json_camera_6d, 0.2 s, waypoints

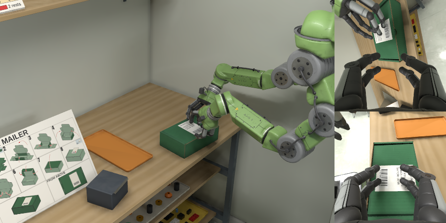R 129 44 2003, -50 86 -10, -71 -35 61, 44, tips 18 -30 147, 18 30 147, -18 31 147, -18 -30 146. L 128 64 1849, -33 37 87, 34 90 -26, 45, tips 18 31 147, 18 -30 147, -18 -30 147, -18 30 147. Base. Camera 1091, 3 -88 -47
{"right": {"position": [0.129, 0.044, 2.003], "rotation": [-0.489, -0.376, -0.787, -0.712, -0.350, 0.609], "gripper": 0.044, "thumb": [0.018, -0.030, 0.147], "index": [0.018, 0.030, 0.147], "middle": [-0.018, 0.031, 0.147], "ring": [-0.018, -0.030, 0.146]}, "left": {"position": [0.128, 0.064, 1.849], "rotation": [0.879, -0.210, 0.429, 0.342, 0.904, -0.258], "gripper": 0.045, "thumb": [0.018, 0.031, 0.147], "index": [0.018, -0.030, 0.147], "middle": [-0.018, -0.030, 0.147], "ring": [-0.018, 0.030, 0.147]}, "base": [0.000, 0.000, 0.000]}

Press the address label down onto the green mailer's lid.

{"right": {"position": [0.136, 0.061, 2.019], "rotation": [-0.489, -0.377, -0.787, -0.713, -0.347, 0.609], "gripper": 0.044, "thumb": [0.018, -0.030, 0.147], "index": [0.018, 0.030, 0.147], "middle": [-0.018, 0.030, 0.147], "ring": [-0.018, -0.030, 0.147]}, "left": {"position": [0.130, 0.064, 1.848], "rotation": [0.879, -0.209, 0.429, 0.341, 0.904, -0.258], "gripper": 0.045, "thumb": [0.018, 0.031, 0.147], "index": [0.018, -0.030, 0.147], "middle": [-0.018, -0.030, 0.147], "ring": [-0.018, 0.030, 0.147]}, "base": [0.000, 0.000, 0.000]}
